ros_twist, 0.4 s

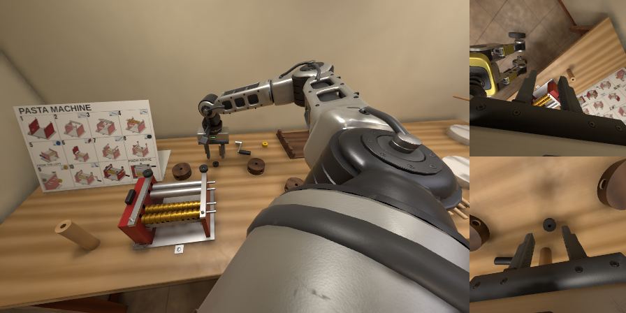R 443 -396 902, 0 0 -100, 77 63 0, 47. L 359 215 1267, 0 0 -100, 98 -17 0, 37. Base. Head -52 42. Camera 91 -66 1324, 45 -59 -67, -79 -61 0

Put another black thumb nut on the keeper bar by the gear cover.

right_twist: {linear: {x: 0.007, y: 0.005, z: -0.077}, angular: {x: 0.00, y: 0.00, z: 0.02}}
right_gripper: {position: 0.047}
left_twist: {linear: {x: 0.000, y: 0.000, z: 0.000}, angular: {x: 0.00, y: 0.00, z: 0.00}}
left_gripper: {position: 0.037}
cmd_vel: {linear: {x: 0.000, y: 0.000}, angular: {z: 0.000}}
head: {pan: 0.00, tilt: 0.00}
